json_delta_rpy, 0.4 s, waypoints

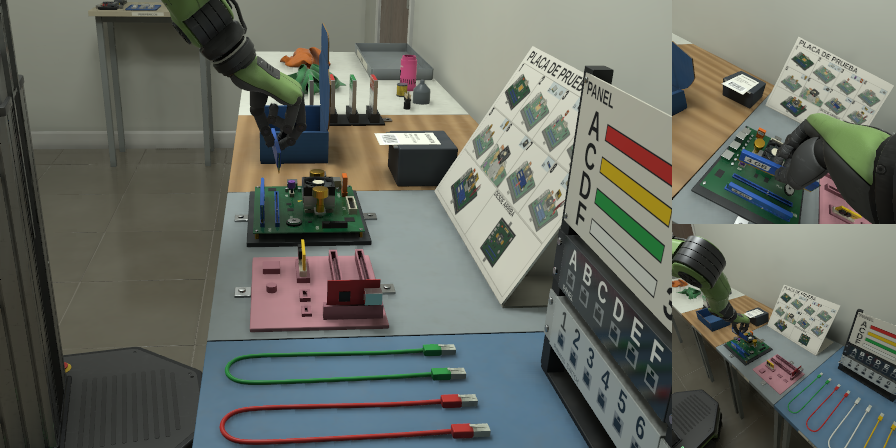R 358 -323 941, 1 17 -98, 98 -18 -2, 1, tips 14 38 124, 25 53 126, 6 55 125, -10 43 56. Base. Camera 155 -1428 1273, 24 89 -39, 97 -26 2

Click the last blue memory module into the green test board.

{"arm": {"position": {"x": -0.3, "y": 0.1, "z": -35.6}, "grip": 0.00, "thumb": {"thumb_x": 3.0, "thumb_y": 15.0, "thumb_z": -6.0}, "index": {"index_x": -3.3, "index_y": -8.9, "index_z": -3.8}, "middle": {"middle_x": 0.0, "middle_y": -8.0, "middle_z": -4.0}, "ring": {"ring_x": 0.0, "ring_y": -0.9, "ring_z": -0.1}}}
